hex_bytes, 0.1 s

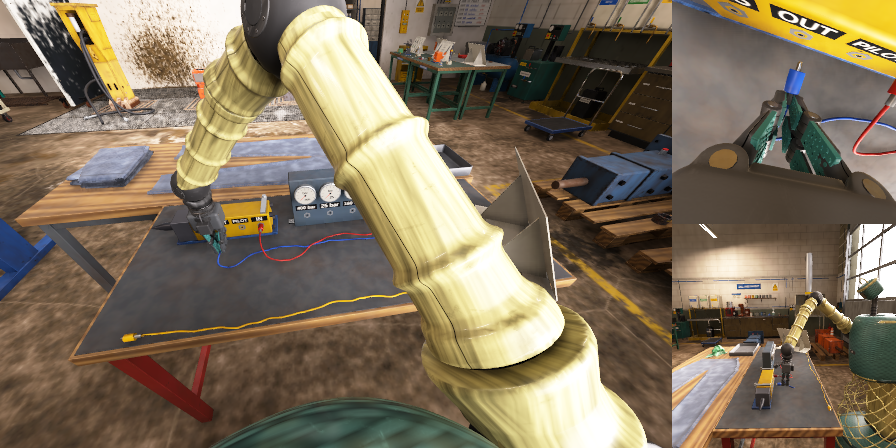R -369 553 549, -2 100 7, 99 1 17, 7. Base. Head -20 41. Camera 616, 0 65 76, 100 0 0

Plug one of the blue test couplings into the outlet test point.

83B7DE8097FD80F800FFF800800800800800
